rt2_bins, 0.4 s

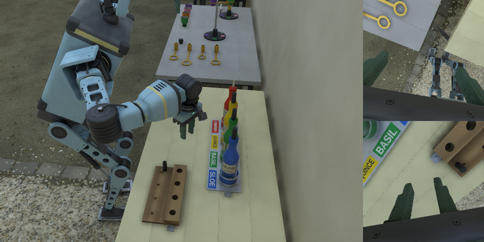R 424 -414 156, -1 -1 -100, -70 -71 1, 34. L 422 327 379, 0 0 -100, 0 -100 0, 110. Base. Camera 347 -1322 945, 5 78 -63, 100 -6 1

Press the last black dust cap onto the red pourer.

0 79 101 82 128 128 128 177 128 128 128 128 128 128 0 128 128 128
